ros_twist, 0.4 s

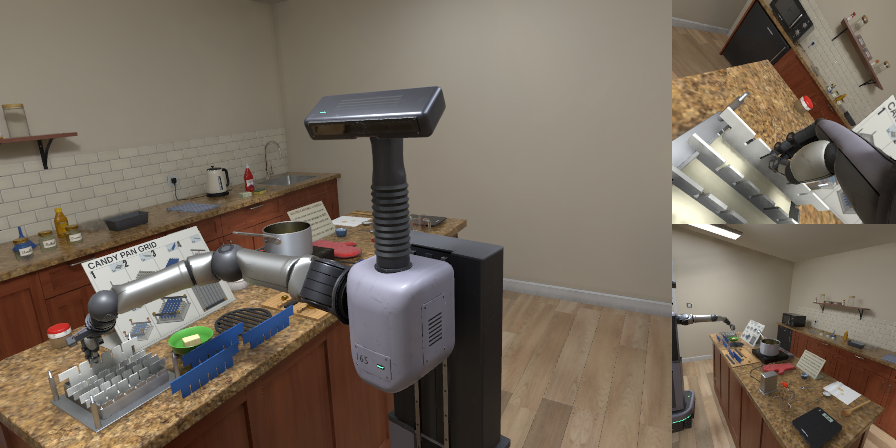R 408 -684 84, -1 -9 -100, 12 -99 9, 0, tips 13 34 104, 21 42 105, 5 44 105, -8 36 46. Base. Camera 665 504 657, -66 -70 -26, -71 70 -8

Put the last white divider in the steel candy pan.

twist: {linear: {x: 0.000, y: -0.001, z: -0.022}, angular: {x: 0.00, y: 0.00, z: 0.00}}
gripper: {position: 0.000}
thumb: {thumb_x: 0.000, thumb_y: 0.000, thumb_z: 0.000}
index: {index_x: 0.000, index_y: 0.000, index_z: 0.000}
middle: {middle_x: 0.000, middle_y: 0.000, middle_z: 0.000}
ring: {ring_x: 0.000, ring_y: 0.000, ring_z: 0.000}
cmd_vel: {linear: {x: 0.000, y: 0.000}, angular: {z: 0.000}}
